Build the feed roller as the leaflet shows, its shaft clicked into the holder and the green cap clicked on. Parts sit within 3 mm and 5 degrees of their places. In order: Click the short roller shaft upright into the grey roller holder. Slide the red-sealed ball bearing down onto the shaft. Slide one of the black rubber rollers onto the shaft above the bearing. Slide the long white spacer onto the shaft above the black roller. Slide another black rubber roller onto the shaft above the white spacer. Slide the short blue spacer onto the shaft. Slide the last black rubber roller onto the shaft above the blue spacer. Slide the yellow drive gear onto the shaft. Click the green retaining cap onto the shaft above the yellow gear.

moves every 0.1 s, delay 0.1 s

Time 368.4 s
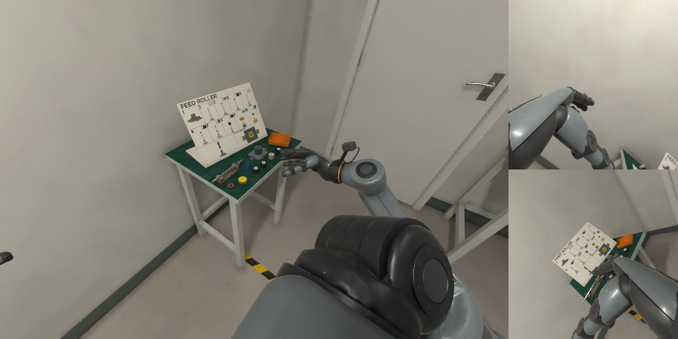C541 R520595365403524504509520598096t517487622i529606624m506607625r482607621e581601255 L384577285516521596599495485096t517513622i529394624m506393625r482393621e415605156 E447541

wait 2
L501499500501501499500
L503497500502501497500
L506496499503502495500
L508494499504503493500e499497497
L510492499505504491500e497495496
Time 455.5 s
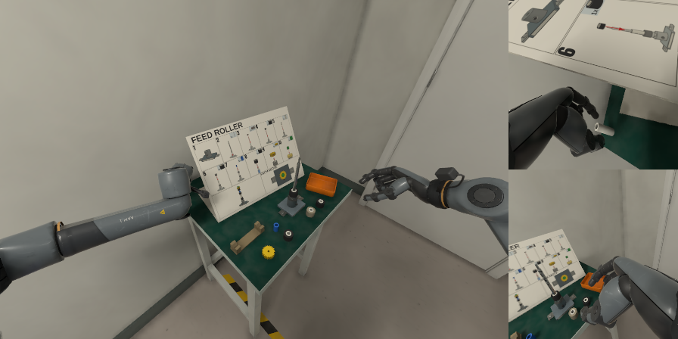C539 R574597345428567520527500596025t517518623i526575625m506544575r487541566e611598230 L430626381465591522501524403017t517477623i526430625m506457575r487460567e386578280 E507539

L496498496503490484500
L495497496503489484500
L495497497502490483500
L495498497502490483500
L495499496503490484500
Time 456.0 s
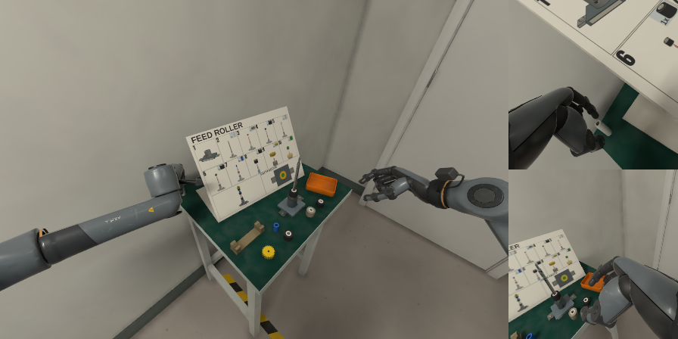C539 R574597345428566520527500596025t517518623i526575625m506544575r487541566e611598230 L429625379487597522524525406017t517477623i526430625m506457575r487460567e383579275 E507539

L494498495503490484500e494500488
L494498495502490484500e494499488
L494499495502490484500e494501487
L494499496503490484500e495503487
L493499496502490484500
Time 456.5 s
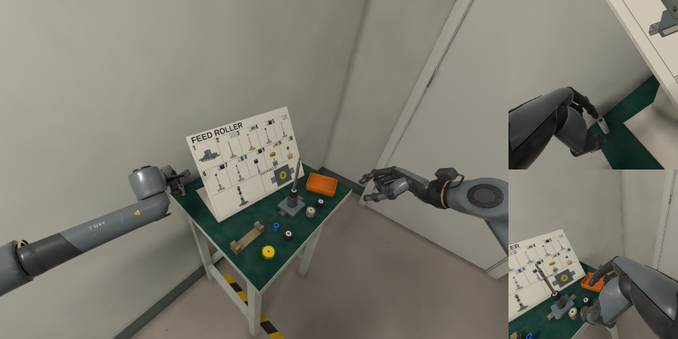C539 R574597345428566520527500596025t517518623i526575625m506544575r487541566e611598230 L427624377513595527548518414017t517477623i526430625m506457575r487460567e380579268 E507539

L493499495502490484500
L494499495503490484500
L494500495503490483500
L494500495502490483500
L494500495502490484500
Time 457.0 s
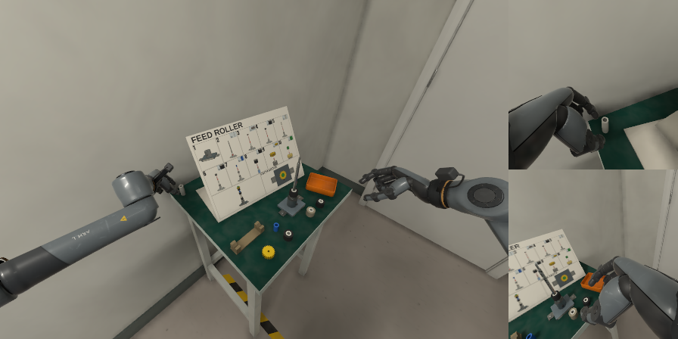C539 R574597345428566520527500596025t517518623i526575625m506544575r487541566e611598230 L424623375537585537568502427017t517477623i526430625m506457575r487460567e378582260 E507539

L494499495502491486500e499506487
L495499496502492488500e499504489
L497499497502494492500
L499500498501497495500
L499500499500499497500
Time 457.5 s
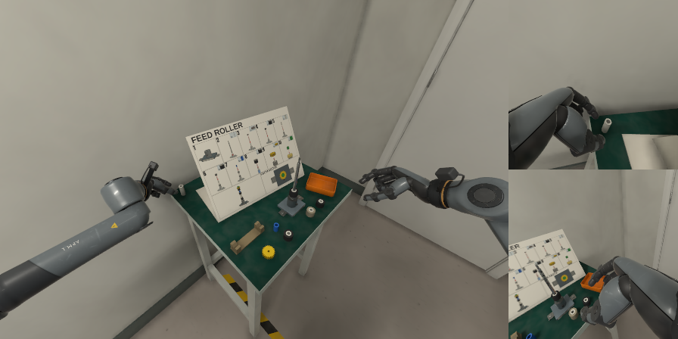C539 R574597345428567520527500596025t517518623i526575625m506544575r487541566e611598230 L422623373549574546577489437017t517477623i526430625m506457575r487460567e378585254 E507539

L499501500500499499500
hold
hold
hold
L500502503
L500506507500501500500
